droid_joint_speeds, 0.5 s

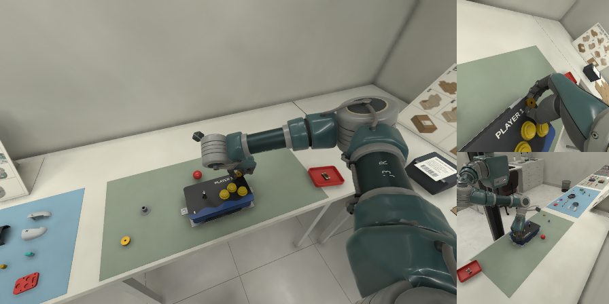R joints 87 43 -109 108 -125 98 -43, 513 -206 64, 0 0 -100, 38 -92 0, 16, tips 15 32 124, 24 62 125, 7 64 125, -10 41 57, -22 41 52. Torso joints 688. Base. Head -20 46. Camera 130 -31 608, 65 -24 -72, -34 -94 0

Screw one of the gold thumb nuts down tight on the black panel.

[0.11, -0.35, -0.16, -0.90, 1.32, 0.14, 1.50, 0.99, 0.000, 0.000, 0.000, 0.000, 0.000, 0.000, 0.000, -0.002, -0.002, -0.001, 0.004, -0.002, -0.001, 0.002, -0.001, 0.004, 0.000, 0.000, 0.000, 0.00, 0.00]
